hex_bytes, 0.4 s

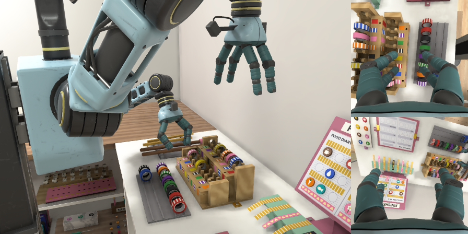R 142 116 603, 0 100 0, -47 0 88, 112, tips 19 -66 131, 19 66 131, -19 66 131, -19 -66 131. L -2 376 893, 25 86 -45, -94 9 -34, 47, tips 19 32 131, 19 -31 131, -19 -31 131, -19 31 131. Base. Camera 532, -1 30 95, 100 3 0

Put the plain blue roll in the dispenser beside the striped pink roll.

8018057FF8008008000008008008008008008008008008008008008005CAB679107BF7E271192E800800800800800800800800800800800800800800800
